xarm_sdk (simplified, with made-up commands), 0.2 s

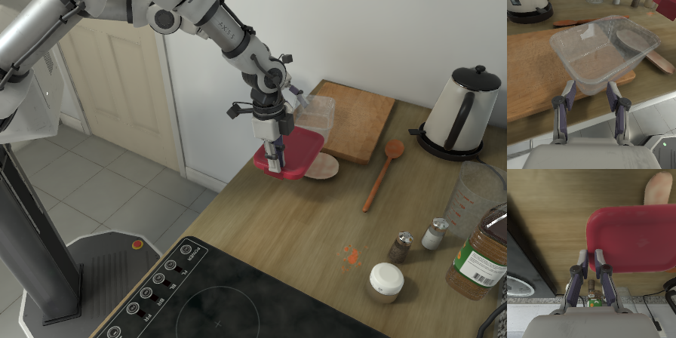R 614 -335 1041, 12 -13 -98, 71 70 -1, 11. L 800 -7 951, 37 -80 -47, -91 -42 0, 53. Camera 385 -929 1609, 21 70 -68, 96 -28 0
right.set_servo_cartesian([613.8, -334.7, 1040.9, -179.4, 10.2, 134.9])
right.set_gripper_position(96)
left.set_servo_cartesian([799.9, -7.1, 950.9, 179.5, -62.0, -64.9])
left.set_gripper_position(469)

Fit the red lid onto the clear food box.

right.set_servo_cartesian([651.6, -296.2, 1055.9, -179.8, 9.9, 138.8])
right.set_gripper_position(2)
left.set_servo_cartesian([799.7, -7.1, 951.1, 179.5, -62.0, -64.9])
